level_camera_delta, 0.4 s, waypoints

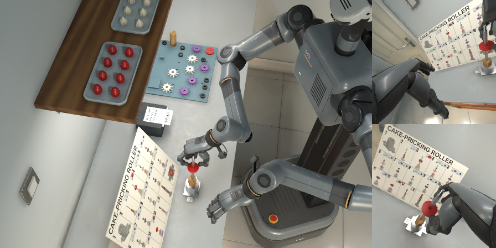R 40 1456 796, -5 98 -21, -98 -1 18, 20, tips 17 21 108, 26 69 110, 6 45 63, -14 43 56. L 150 1388 600, -1 100 -1, 96 1 28, 96, tips 17 13 122, 29 -106 123, 6 -107 125, -18 -107 121. Base. Camera 2437, 1 83 56, 100 -1 0

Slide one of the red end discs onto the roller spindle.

R500568500500500500485t501505498i499494498m500500500r500500500 L500500500 B500500500
